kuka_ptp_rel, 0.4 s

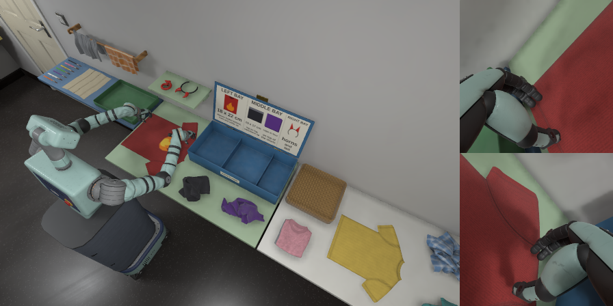R joints 50 17 -13 68 37 -83 45, 659 -184 26, 0 0 -100, 100 0 0, 44, tips 13 11 104, 18 68 105, 4 68 105. L joints 57 33 -41 69 53 -73 59, 660 188 27, 0 0 -100, -100 1 0, 44, tips 13 -11 105, 18 -67 105, 4 -68 105. Torso joints 238. Base. Camera -81 -924 1385, 48 28 -83, 51 -86 1

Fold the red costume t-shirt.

R: PTP_REL {A1 -0.10, A2 -0.06, A3 -0.16, A4 -0.36, A5 -0.26, A6 0.59, A7 -0.14}
R: GRIP(44.3)
L: PTP_REL {A1 -0.07, A2 -0.20, A3 -0.09, A4 -0.32, A5 -0.27, A6 0.36, A7 -0.11}
L: GRIP(44.0)
